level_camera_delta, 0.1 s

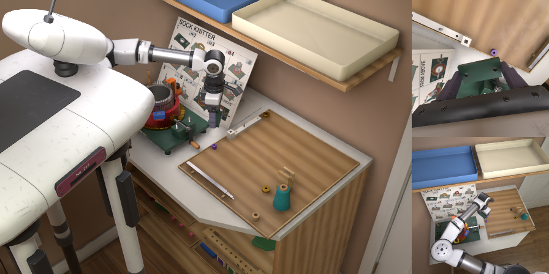R 9 1063 1322, 0 100 0, -18 0 -98, 80. Base. Camera 1179, -1 66 75, 100 2 0

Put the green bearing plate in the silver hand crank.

R453485502500529500490 B500500500
